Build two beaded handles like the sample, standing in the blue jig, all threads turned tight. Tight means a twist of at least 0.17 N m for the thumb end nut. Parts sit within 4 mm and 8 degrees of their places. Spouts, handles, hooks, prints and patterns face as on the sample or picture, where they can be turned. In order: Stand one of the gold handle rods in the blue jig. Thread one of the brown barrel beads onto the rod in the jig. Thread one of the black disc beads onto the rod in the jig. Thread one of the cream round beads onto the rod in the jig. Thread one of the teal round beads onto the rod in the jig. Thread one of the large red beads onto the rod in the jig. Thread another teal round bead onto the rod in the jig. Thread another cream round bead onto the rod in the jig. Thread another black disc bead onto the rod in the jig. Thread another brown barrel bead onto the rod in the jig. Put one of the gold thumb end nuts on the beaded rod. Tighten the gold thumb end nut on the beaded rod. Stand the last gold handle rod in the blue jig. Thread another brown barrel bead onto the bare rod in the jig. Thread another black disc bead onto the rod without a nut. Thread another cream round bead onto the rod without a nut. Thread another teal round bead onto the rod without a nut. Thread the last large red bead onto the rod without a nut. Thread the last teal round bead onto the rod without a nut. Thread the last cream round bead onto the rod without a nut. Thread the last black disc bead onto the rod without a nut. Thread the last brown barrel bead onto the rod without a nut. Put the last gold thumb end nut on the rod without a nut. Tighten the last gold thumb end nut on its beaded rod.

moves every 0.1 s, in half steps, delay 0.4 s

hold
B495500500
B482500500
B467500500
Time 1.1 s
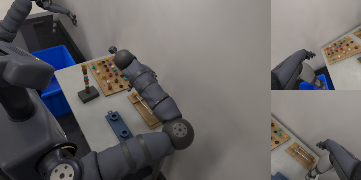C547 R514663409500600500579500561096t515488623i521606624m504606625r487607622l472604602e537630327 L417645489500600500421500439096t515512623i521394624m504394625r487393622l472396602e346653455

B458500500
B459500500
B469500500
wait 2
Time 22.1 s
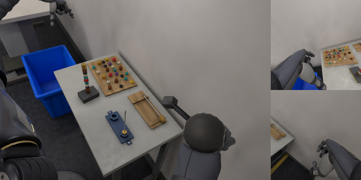C547 R552627316500600500579500561021t516522606i517573607m506544574r490540566l478539559e506607230 L419633484513598485434497425072t515512623i515395624m506457574r490460566l479461560e336630446

L571554494492490494500e531510512
L573552491495490494500e535508513
L575552487495492494500e535506513
L574552482495494494500e535500513
L571550479496494495500e533498512
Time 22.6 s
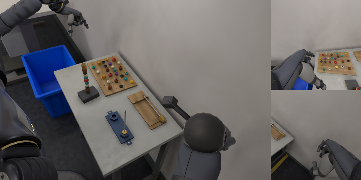C547 R552627316500600500579500561021t516522606i517573607m506544574r490540566l478539559e506607230 L438647484522595477443494418072t515512623i515395624m506457574r490460566l479461560e344635449

L568548477498496496500e536498511
L565546475499496494500e536494511
L563542474e536490511
L557540475502498497500e536486511
L550538474e533488509
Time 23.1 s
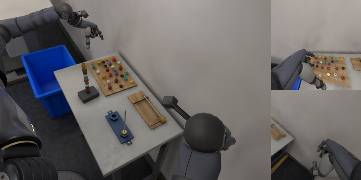C547 R552627316500600500579500561021t516522606i517573607m506544574r490540566l478539559e506607230 L460662479528593474448492415072t515512623i515395624m506457574r490460566l479461560e356636453

L543536477502500497500e531486508
L538532478e527482507
L533530482503500500500e527480507
L527528483503502500500e525482506
L523526485504502498500e524482505
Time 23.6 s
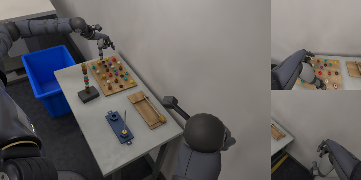C547 R552627316500600500579500561021t516522606i517573607m506544574r490540566l478539559e506607230 L475673472531592476449495414072t515512623i515395624m506457574r490460566l479461560e366632456

L518522488e519480504
L513518492503500500500e518484503
L512516494504502501500e513486502
L509514494e513486502
L507510497e509490501
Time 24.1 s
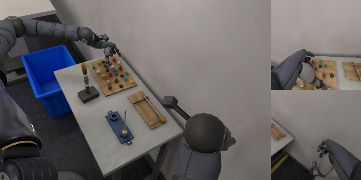C547 R552627316500600500579500561021t516522606i517573607m506544574r490540566l478539559e506607230 L482681468532592478448498415072t515512623i515395624m506457574r490460566l479461560e373627457

L504508498503500500500e504492501
L502506497e504492501
R498500499
hold
L500500500
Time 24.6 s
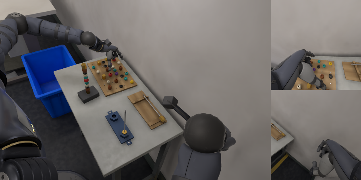C547 R552627316500600500579500561021t516522606i517573607m506544574r490540566l478539559e506607230 L484684467532593480447500415072t515512623i515395624m506457574r490460566l479461560e376624457

hold
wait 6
L500512500t500497501i500508502
L500526500t500489502i500517502
L500548500t500489501i500516501
L500566500t500488500i500511500
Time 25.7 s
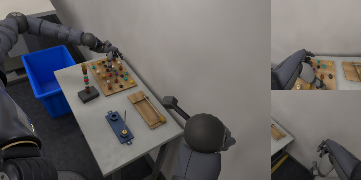C547 R552627316500600500579500561021t516522606i517573607m506544574r490540566l478539559e506607230 L484685467532593480447500415072t515512623i515395624m506457574r490460566l479461560e376624458

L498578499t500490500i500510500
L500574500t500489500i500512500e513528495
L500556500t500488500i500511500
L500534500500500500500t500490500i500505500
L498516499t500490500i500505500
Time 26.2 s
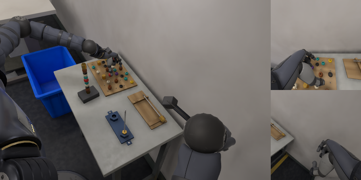C547 R552627316500600500579500561021t516522606i517573607m506544574r490540566l478539559e506607230 L484699467532593480447500415046t515497625i515415626m506457574r490460566l479461560e378630457

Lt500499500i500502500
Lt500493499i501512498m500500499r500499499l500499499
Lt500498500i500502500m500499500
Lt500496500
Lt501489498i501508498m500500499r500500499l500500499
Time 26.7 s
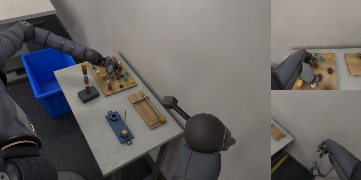C547 R552627316500600500579500561021t516522606i517573607m506544574r490540566l478539559e506607230 L484707467532593480447500415026t515482625i515426626m506457574r490460566l479461560e380634456

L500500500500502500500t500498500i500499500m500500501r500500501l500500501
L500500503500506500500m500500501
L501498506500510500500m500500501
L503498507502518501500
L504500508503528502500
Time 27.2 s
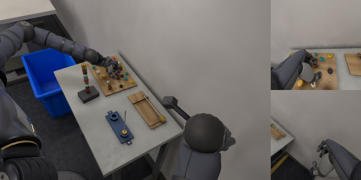C547 R552627316500600500579500561021t516522606i517573607m506544574r490540566l478539559e506607230 L484707467531593480446500416013t516473624i516435624m506457573r490460565l478461559e380633456

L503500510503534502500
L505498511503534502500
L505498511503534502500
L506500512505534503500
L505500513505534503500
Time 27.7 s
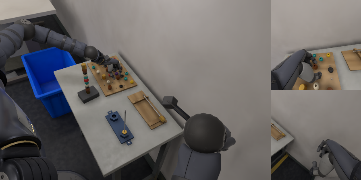C547 R552627316500600500579500561021t516522606i517573607m506544574r490540566l478539559e506607230 L485707468527593476433500426019t515477624i516429625m506456574r490459566l478461560e381631456

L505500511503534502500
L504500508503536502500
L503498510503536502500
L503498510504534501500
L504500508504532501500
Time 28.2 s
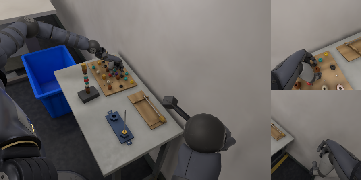C547 R552627316500600500579500561021t516522606i517573607m506544574r490540566l478539559e506607230 L486707471516595473413500450019t515477624i516429625m506456574r490459566l478461560e386628457

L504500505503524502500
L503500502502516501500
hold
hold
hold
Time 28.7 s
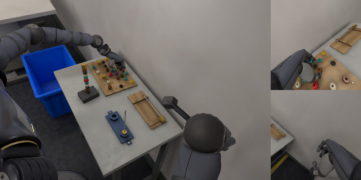C547 R552627316500600500579500561021t516522606i517573607m506544574r490540566l478539559e506607230 L487707474506596472402500479020t515477624i516429625m506457574r490459566l478461560e390636455

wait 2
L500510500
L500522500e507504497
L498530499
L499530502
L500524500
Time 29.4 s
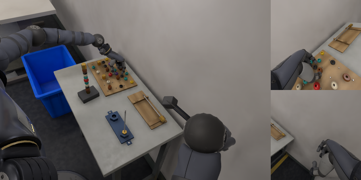C547 R552627316500600500579500561021t516522606i517573607m506544574r490540566l478539559e506607230 L487707474505596472401500483020t515477624i516429625m506457574r490459566l478461560e392637454

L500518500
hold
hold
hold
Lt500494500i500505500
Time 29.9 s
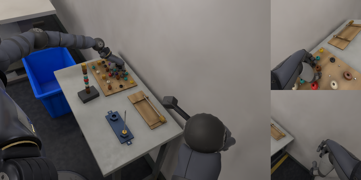C547 R552627316500600500579500561021t516522606i517573607m506544574r490540566l478539559e506607230 L487714474505596472401500483020t515477624i516429625m506457574r490459566l478461560e394640453

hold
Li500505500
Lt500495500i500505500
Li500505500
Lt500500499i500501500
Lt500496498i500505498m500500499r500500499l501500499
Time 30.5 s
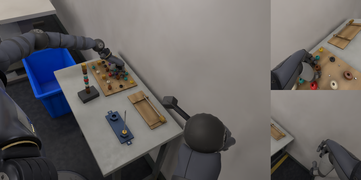C547 R552627316500600500579500561021t516522606i517573607m506544574r490540566l478539559e506607230 L487715474505596472401500483013t515472624i516433625m506457574r490459566l478461560e394641452

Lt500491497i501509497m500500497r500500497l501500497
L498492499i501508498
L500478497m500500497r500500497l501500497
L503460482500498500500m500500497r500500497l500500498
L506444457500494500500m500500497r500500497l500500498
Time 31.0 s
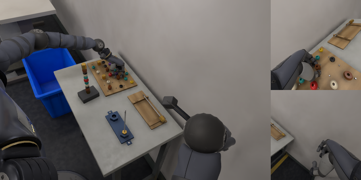C547 R552627316500600500579500561021t516522606i517573607m506544574r490540566l478539559e506607230 L487715474505596472401500483010t515471624i515436625m506457574r490459566l479461559e394641452

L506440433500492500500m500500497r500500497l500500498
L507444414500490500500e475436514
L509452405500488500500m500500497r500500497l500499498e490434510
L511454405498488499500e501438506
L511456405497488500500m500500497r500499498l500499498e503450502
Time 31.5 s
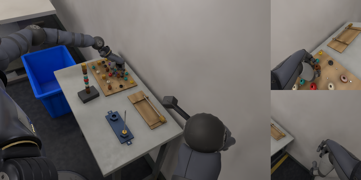C547 R552627316500600500579500561021t516522606i517573607m506544574r490540566l478539559e506607230 L487707470505596473402500481009t515470624i515436625m507456569r490460561l479460556e390635455

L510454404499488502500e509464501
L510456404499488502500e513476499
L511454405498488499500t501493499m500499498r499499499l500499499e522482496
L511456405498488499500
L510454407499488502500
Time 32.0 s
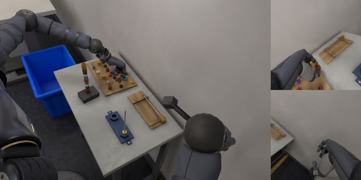C547 R552627316500600500579500561021t516522606i517573607m506544574r490540566l478539559e506607230 L490694445508596474404501471009t515470624i515436625m507456565r491459558l479459553e388619457

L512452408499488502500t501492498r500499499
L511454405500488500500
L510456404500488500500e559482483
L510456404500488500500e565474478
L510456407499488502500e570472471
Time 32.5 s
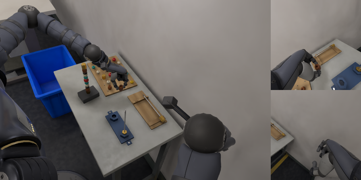C547 R552627316500600500579500561021t516522606i517573607m506544574r490540566l478539559e506607230 L492680417511596475408500460010t515470624i515436625m507455563r490458557l478458551e396614455

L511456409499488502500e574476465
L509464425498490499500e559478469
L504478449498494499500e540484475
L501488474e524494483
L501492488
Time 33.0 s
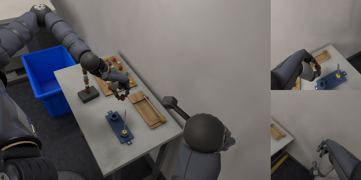C547 R552627316500600500579500561021t516522606i517573607m506544574r490540566l478539559e506608230 L495670394514596476413500451009t515470624i515436625m507455563r490458556l478458551e410609450

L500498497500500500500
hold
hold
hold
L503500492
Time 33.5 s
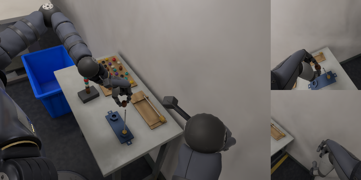C547 R552627316500600500579500561021t516522606i517573607m506544574r490540566l478539559e506607230 L496664382515596476416500446009t515470624i515436625m507455563r490458556l478458551e420606445

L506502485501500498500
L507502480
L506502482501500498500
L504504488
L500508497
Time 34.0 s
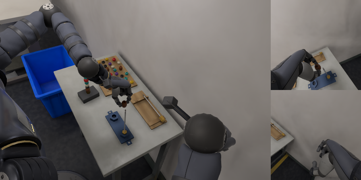C547 R552627316500600500579500561021t516522606i517573607m506544574r490540566l478539559e506607230 L497664381515596476416500446009t515470624i515436625m507455563r490458556l478458551e422606444

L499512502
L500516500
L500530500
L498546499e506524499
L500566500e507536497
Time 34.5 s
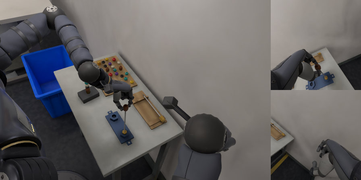C547 R552627316500600500579500561021t516522606i517573607m506544574r490540566l478539559e506607230 L498665378516596477416501446009t515470624i515436625m507455563r490458556l478458551e424607442

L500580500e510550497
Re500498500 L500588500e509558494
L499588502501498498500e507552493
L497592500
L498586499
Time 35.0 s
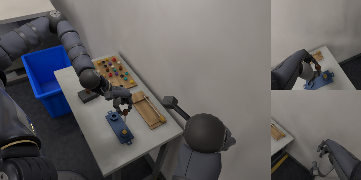C547 R552628316500600500579500561021t516522606i517573607m506544574r490540566l478539559e506608230 L498678378516596477416501446009t515470624i515436625m507455563r490458556l478458551e426616442

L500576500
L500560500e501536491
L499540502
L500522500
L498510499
